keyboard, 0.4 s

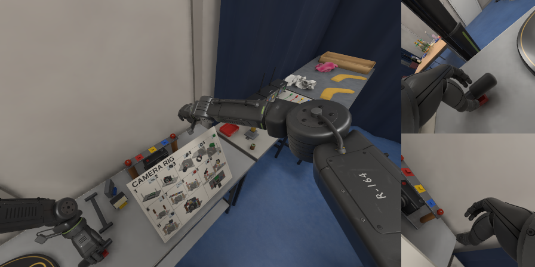R -53 449 534, 4 93 36, -74 -21 63, 40, tips 13 13 105, 20 66 105, 5 66 106, -8 34 56, -18 33 50. L -371 700 117, 0 100 0, -76 0 65, 38, tips 13 -14 104, 20 -65 106, 5 -65 105, -8 -34 56, -18 -33 50. Base. Camera 1553, 0 70 72, 100 0 0

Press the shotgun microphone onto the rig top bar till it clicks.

L> f1 x10 thumb 0 -7 0 index 0 9 0 middle 0 9 0 ring 0 0 -1 little 0 1 -1
